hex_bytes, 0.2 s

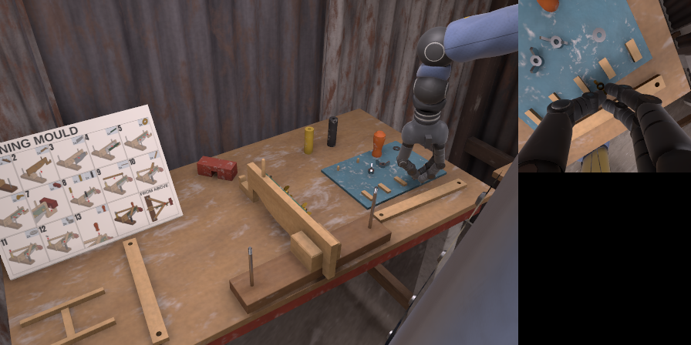R 418 719 968, 10 99 7, 99 -9 -12, 0, tips 0 -8 176, 15 9 178, -15 6 177. Base. Camera 1593, -2 59 81, 100 3 0

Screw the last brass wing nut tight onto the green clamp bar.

80678069E89175C8FBFFF8008008008007F17FC800800800800800800
